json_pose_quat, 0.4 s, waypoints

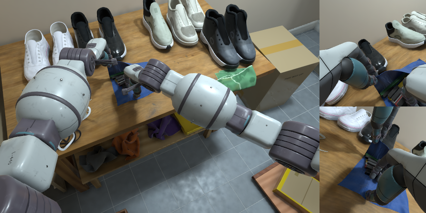R 859 67 783, 10 7 -99, 100 -1 10, 34, tips 22 31 153, 30 86 154, 6 86 154. L 974 123 861, 21 -24 -95, -92 29 -27, 0, tips 22 -52 154, 30 -67 156, 6 -60 154. Base. Camera 310 221 1495, 50 -25 -83, -43 -90 1
{"right": {"position": [0.859, 0.067, 0.783], "rotation": [0.010, 0.707, 0.705, 0.060], "gripper": 0.034, "thumb": [0.022, 0.031, 0.153], "index": [0.030, 0.086, 0.154], "middle": [0.006, 0.086, 0.154]}, "left": {"position": [0.974, 0.123, 0.861], "rotation": [0.014, -0.576, 0.802, -0.161], "gripper": 0.000, "thumb": [0.022, -0.052, 0.154], "index": [0.030, -0.067, 0.156], "middle": [0.006, -0.060, 0.154]}, "base": [0.000, 0.000, 0.000]}

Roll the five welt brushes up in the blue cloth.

{"right": {"position": [0.859, 0.067, 0.779], "rotation": [0.011, 0.706, 0.705, 0.060], "gripper": 0.036, "thumb": [0.021, 0.031, 0.153], "middle": [0.006, 0.087, 0.155]}, "left": {"position": [0.968, 0.122, 0.867], "rotation": [0.012, -0.576, 0.802, -0.160], "thumb": [0.022, -0.067, 0.147], "index": [0.029, -0.054, 0.151], "middle": [0.006, -0.056, 0.152]}}
